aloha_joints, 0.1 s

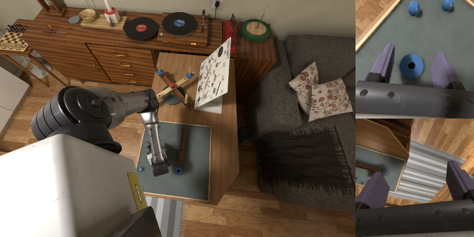R joints 89 46 -81 98 90 -98 52, 545 -252 513, 0 0 -100, 0 -100 0, 94. L joints 26 32 -112 103 24 -112 11, 124 254 55, 1 73 -68, 100 -2 0, 61. Torso joints 543. Base. Head 66 68. Camera 183 52 908, 16 35 -92, 91 -41 0
[0.455, 0.550, -1.951, 1.792, 0.419, -1.950, 0.198, 0.65, 1.553, 0.811, -1.420, 1.711, 1.577, -1.709, 0.900, 1.00, 0.543, 0.000, 0.000, 0.000, 1.150, 1.181]

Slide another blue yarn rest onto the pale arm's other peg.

[0.438, 0.527, -1.952, 1.716, 0.408, -1.899, 0.183, 0.65, 1.553, 0.811, -1.420, 1.711, 1.577, -1.709, 0.900, 1.00, 0.543, 0.000, 0.000, 0.000, 1.149, 1.181]
